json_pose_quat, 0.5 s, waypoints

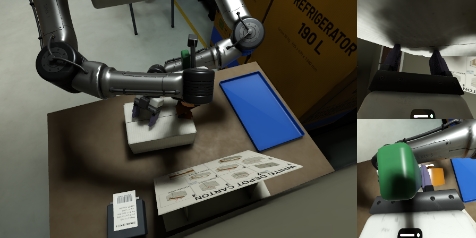R 433 69 337, -75 14 -64, 12 99 8, 22. L 421 -90 137, 40 -47 -78, 75 66 -1, 67. Base. Camera 820 -102 808, -46 18 -87, 33 94 2
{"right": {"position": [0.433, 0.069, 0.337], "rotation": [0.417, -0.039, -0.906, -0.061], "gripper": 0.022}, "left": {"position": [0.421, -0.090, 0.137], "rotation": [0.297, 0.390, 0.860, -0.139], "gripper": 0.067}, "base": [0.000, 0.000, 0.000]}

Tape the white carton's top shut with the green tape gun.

{"right": {"position": [0.433, 0.069, 0.338], "rotation": [0.417, -0.038, -0.906, -0.063], "gripper": 0.001}, "left": {"position": [0.403, -0.082, 0.146], "rotation": [0.296, 0.389, 0.862, -0.134], "gripper": 0.030}}
